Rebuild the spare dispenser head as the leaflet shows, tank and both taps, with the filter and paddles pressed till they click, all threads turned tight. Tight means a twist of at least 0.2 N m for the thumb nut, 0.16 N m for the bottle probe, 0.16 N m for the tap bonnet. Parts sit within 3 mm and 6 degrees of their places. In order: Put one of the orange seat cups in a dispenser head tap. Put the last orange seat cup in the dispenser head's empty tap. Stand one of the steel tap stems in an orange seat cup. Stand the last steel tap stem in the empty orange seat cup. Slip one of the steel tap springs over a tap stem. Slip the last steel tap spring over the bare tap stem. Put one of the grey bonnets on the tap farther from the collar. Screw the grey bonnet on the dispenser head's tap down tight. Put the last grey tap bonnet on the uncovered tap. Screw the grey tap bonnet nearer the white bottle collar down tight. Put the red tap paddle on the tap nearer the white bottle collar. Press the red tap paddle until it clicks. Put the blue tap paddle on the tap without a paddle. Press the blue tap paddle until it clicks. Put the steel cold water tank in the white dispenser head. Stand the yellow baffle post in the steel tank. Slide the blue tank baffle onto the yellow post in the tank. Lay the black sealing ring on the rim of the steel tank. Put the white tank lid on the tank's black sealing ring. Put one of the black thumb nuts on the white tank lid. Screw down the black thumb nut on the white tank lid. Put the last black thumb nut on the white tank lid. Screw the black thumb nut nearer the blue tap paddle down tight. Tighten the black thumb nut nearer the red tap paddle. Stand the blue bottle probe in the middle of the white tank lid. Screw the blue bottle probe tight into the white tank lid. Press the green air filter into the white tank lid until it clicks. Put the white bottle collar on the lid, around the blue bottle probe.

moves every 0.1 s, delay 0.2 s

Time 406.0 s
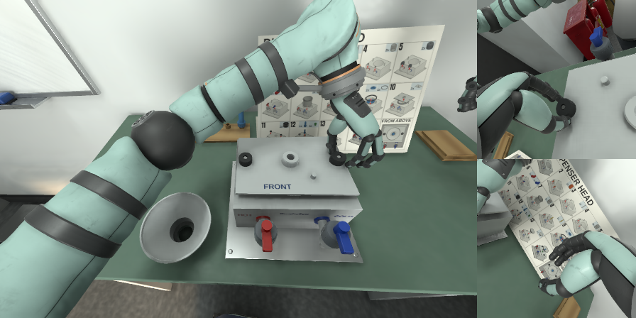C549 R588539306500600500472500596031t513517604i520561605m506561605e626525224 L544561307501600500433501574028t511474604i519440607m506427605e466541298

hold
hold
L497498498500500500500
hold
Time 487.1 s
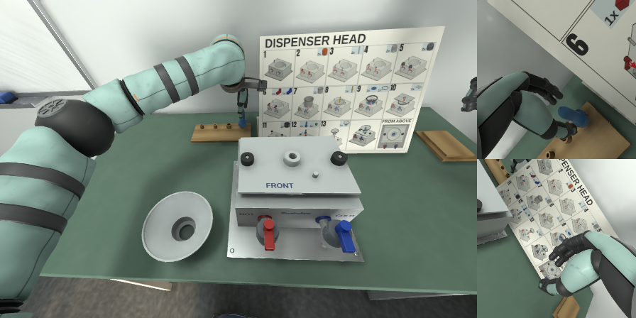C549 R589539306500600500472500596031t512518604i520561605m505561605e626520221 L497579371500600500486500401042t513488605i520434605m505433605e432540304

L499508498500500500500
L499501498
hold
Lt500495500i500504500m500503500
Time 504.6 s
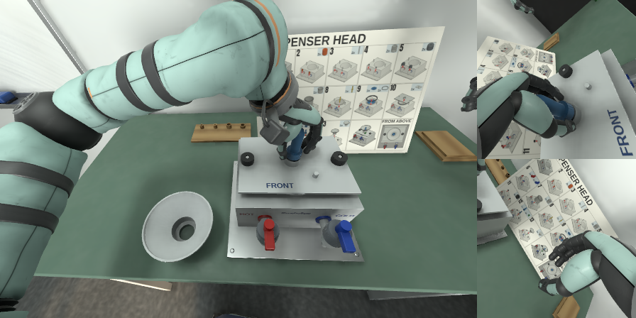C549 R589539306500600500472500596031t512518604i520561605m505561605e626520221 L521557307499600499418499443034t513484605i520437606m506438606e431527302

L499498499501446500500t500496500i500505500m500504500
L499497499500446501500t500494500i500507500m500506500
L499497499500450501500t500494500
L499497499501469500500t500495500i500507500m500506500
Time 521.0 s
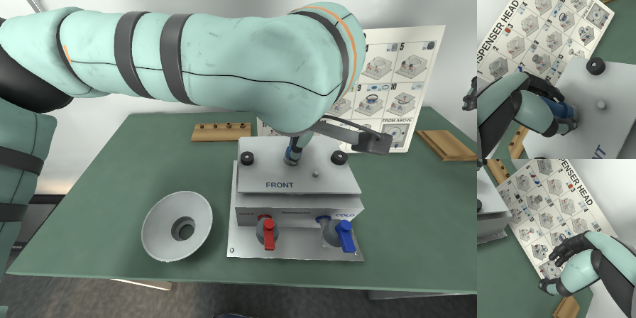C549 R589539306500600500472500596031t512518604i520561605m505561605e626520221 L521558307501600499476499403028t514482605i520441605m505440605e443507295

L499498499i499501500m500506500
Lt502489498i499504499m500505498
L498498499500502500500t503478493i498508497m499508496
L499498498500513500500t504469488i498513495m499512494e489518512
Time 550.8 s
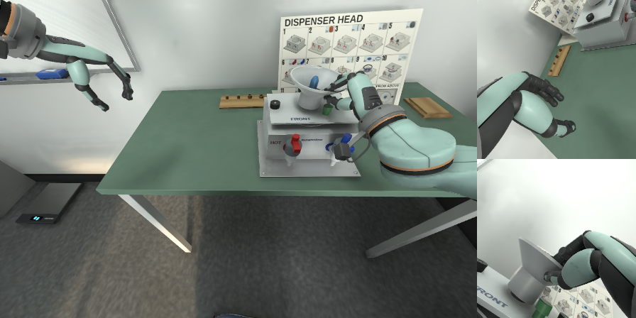C549 R545549342473547584501413549000t512531604i520540605m504541605e619547252 L435539329500600499445499417034t513484605i520438606m505437605e375522260

hold
hold
R499499499500500497500
R498499499500500494500
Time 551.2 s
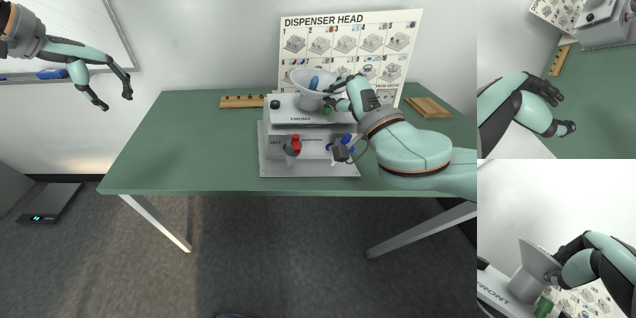C549 R545549342473547584501413549000t512531604i520540605m504541605e619548252 L435539329500600500445500417034t513484605i520438606m505437605e375522260

R497499500499500494500
R497499500499500495500
hold
hold
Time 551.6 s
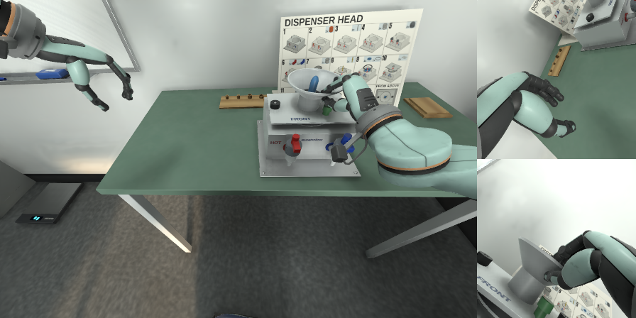C549 R544549342477550584494414550000t512531604i520540605m504541605e619546253 L435539329500600500445500417034t513484605i520438606m505437605e375522260

hold
Rt502509497i498496498m501496497
Rt500499500i500499500m500499500
Ri500501500m500501500
Rt500498500i500501500m499501500
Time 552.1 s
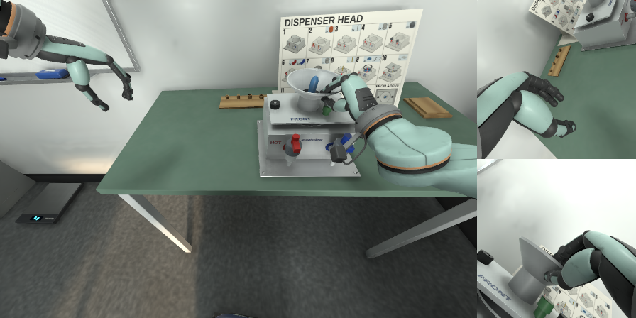C549 R544549342477550583493414550000t512531604i520541605m504542605e619546253 L435539329500600499445500417034t513484605i520438606m505437605e375522260

Rt500498500i501504501m500502500
Rt500498500i501504500m499503500
R500498499t501492500i501514499m500511500
Rt501490500i500518499m500513500
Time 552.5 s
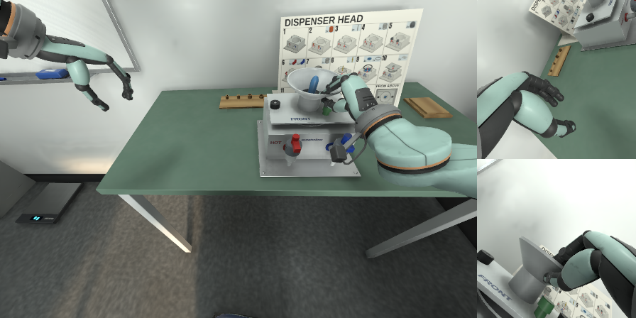C549 R544549342477550583493414550002t511528604i521542605m504543605e619546253 L435539329500600499445500417034t513484605i520438606m505437605e375522260

Rt501494500i500514499m501511500
Rt501498500i499507500m502506500
hold
Rm501501500
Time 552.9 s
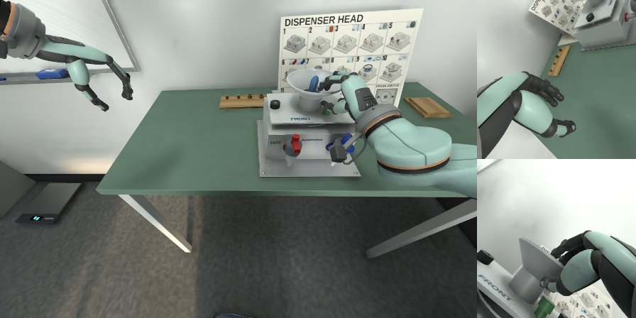C549 R544549342477550583493414550024t512520604i521557605m504556605e619546253 L435539329500600500445500417034t513484605i520438606m505437605e375522260

R502496494t500501500
R505491484
R507481479
R509469479
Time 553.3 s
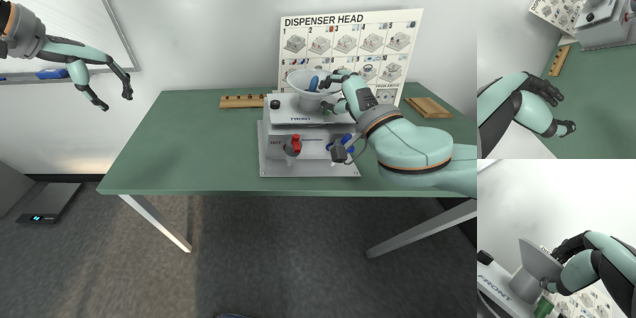C549 R545548340477550583493414550024t513521604i520557605m505557605e620544250 L435539329500600499445499417034t513484605i520438606m505437605e375522260

R515461483e508472479
R524458490e509470473
R533462493e509476468
R540472493e509482463
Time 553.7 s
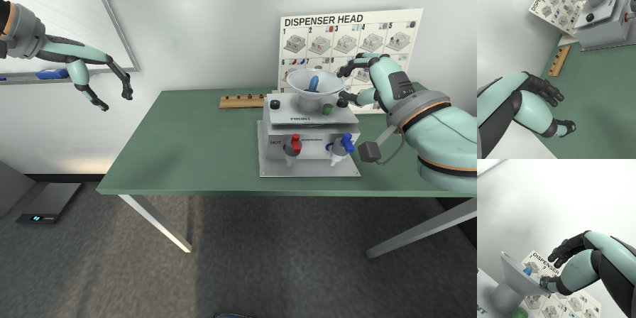C549 R550535332477550583493414550024t513521604i520557605m505557605e624533240 L435539329500600499445500417034t513484605i520438606m505437605e375522260

R538483493e506486467
R529491495
R517495497
R507498498
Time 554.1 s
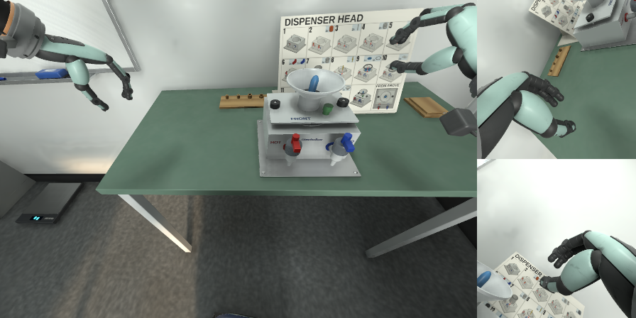C549 R566524330477550583493414550024t513521604i520557605m505557605e627526225 L435539329500600500445500417034t513484605i520438606m505437605e375522260

hold
hold
hold
hold
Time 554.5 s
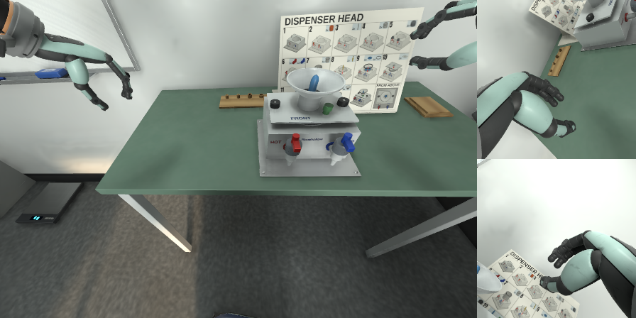C549 R569524330477550583493414550024t513521604i520557605m505557605e628526223 L435539329500600499445500417034t513484605i520438606m505437605e375522260

hold
hold
hold
hold
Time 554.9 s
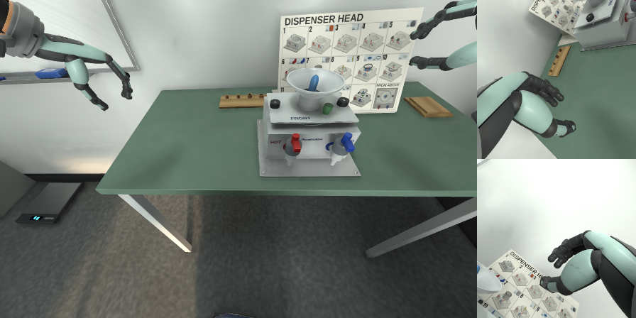C549 R569524330477550583493414550024t513521604i520557605m505557605e627526224 L435539329500600500445500417034t513484605i520438606m505437605e375522260

hold
hold
hold
hold
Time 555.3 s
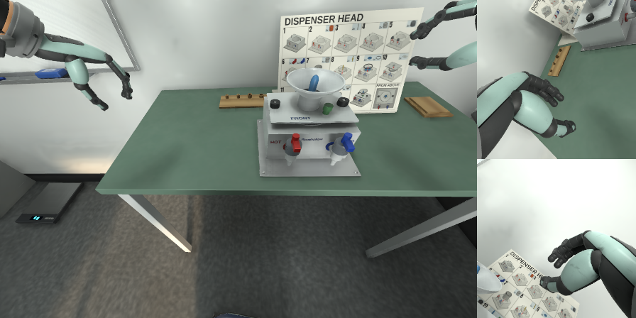C549 R569524330477550583493414550024t513521604i520557605m505557605e627526224 L435539329500600499445500417034t513484605i520438606m505437605e375522260

done
